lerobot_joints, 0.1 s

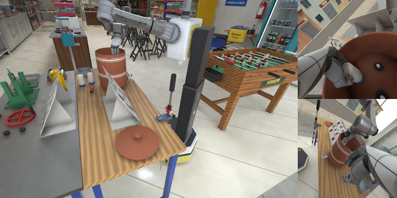R joints 81 32 -55 62 -69 84 119, 645 17 1189, 0 0 -100, -27 96 0, 36, tips 14 25 134, 25 77 136, 6 77 136, -11 43 71. L joints 97 64 -104 102 -81 103 -7, 504 309 1086, -1 -1 -100, 52 -86 1, 28, tips 14 -21 134, 16 -81 135, 7 -49 68, -11 -46 60. Torso joints 811. Base. Camera -402 1214 1481, 44 -72 -54, -84 -54 4
{"right_j1.pos": 80.9, "right_j2.pos": 32.1, "right_j3.pos": -54.6, "right_j4.pos": 61.7, "right_j5.pos": -69.3, "right_j6.pos": 84.0, "right_j7.pos": 119.2, "right_grip.pos": 34, "right_thumb_x.pos": 14.3, "right_thumb_y.pos": 24.8, "right_thumb_z.pos": 134.2, "right_index_x.pos": 25.3, "right_index_y.pos": 76.9, "right_index_z.pos": 135.5, "right_middle_x.pos": 6.4, "right_middle_y.pos": 76.6, "right_middle_z.pos": 135.5, "right_ring_x.pos": -10.7, "right_ring_y.pos": 43.5, "right_ring_z.pos": 71.3, "left_j1.pos": 96.7, "left_j2.pos": 63.6, "left_j3.pos": -103.8, "left_j4.pos": 101.6, "left_j5.pos": -80.7, "left_j6.pos": 102.8, "left_j7.pos": -7.3, "left_grip.pos": 27, "left_thumb_x.pos": 13.7, "left_thumb_y.pos": -21.1, "left_thumb_z.pos": 133.9, "left_index_x.pos": 16.5, "left_index_y.pos": -81.5, "left_index_z.pos": 135.1, "left_middle_x.pos": 6.8, "left_middle_y.pos": -48.7, "left_middle_z.pos": 67.7, "left_ring_x.pos": -10.7, "left_ring_y.pos": -46.2, "left_ring_z.pos": 60.0, "t1.pos": 810.8, "forward.pos": 0.0, "left.pos": 0.0, "turn_left.pos": 0.0}

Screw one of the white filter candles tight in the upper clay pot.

{"right_j1.pos": 80.8, "right_j2.pos": 32.1, "right_j3.pos": -54.6, "right_j4.pos": 61.9, "right_j5.pos": -69.3, "right_j6.pos": 83.9, "right_j7.pos": 119.3, "right_grip.pos": 35, "right_thumb_x.pos": 14.6, "right_thumb_y.pos": 24.9, "right_thumb_z.pos": 134.3, "right_index_x.pos": 25.1, "right_index_y.pos": 77.3, "right_index_z.pos": 135.0, "right_middle_x.pos": 6.5, "right_middle_y.pos": 76.5, "right_middle_z.pos": 135.6, "right_ring_x.pos": -10.6, "right_ring_y.pos": 43.5, "right_ring_z.pos": 71.4, "left_j1.pos": 99.6, "left_j2.pos": 65.1, "left_j3.pos": -104.6, "left_j4.pos": 111.1, "left_j5.pos": -92.6, "left_j6.pos": 99.8, "left_j7.pos": -22.6, "left_grip.pos": 12, "left_thumb_x.pos": 16.0, "left_thumb_y.pos": -48.0, "left_thumb_z.pos": 127.3, "left_index_x.pos": 19.1, "left_index_y.pos": -56.7, "left_index_z.pos": 129.2, "left_middle_x.pos": 6.8, "left_middle_y.pos": -48.1, "left_middle_z.pos": 68.0, "left_ring_x.pos": -10.7, "left_ring_y.pos": -46.0, "left_ring_z.pos": 60.3, "t1.pos": 811.6, "forward.pos": 0.0, "left.pos": 0.0, "turn_left.pos": 0.0}
